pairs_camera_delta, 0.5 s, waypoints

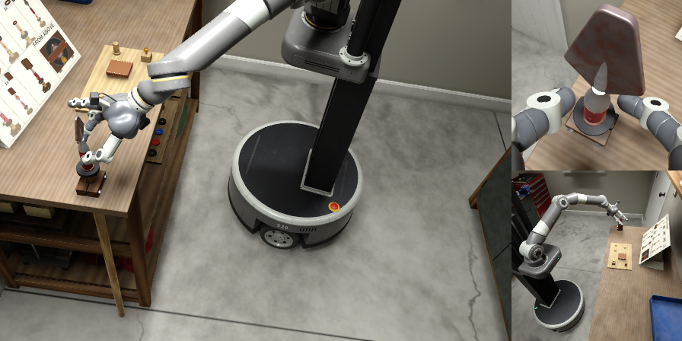R -403 -55 1165, -77 55 33, -33 -77 54, 39, tips 0 -32 176, 30 123 158, 0 30 178, -30 122 159. Base. Camera 1914, 12 -62 -77

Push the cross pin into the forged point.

position x=+33 y=-17 z=+8 rotation rx=+0.3 ry=+2.4 rz=+0.6 grip=-8 thumb thumb_x=+0 thumb_y=+5 thumb_z=+0 index index_x=+0 index_y=+1 index_z=-1 middle middle_x=+0 middle_y=-4 middle_z=+0 ring ring_x=+0 ring_y=+3 ring_z=-3 | base forward=+0 left=+0 turn_left=+0.0
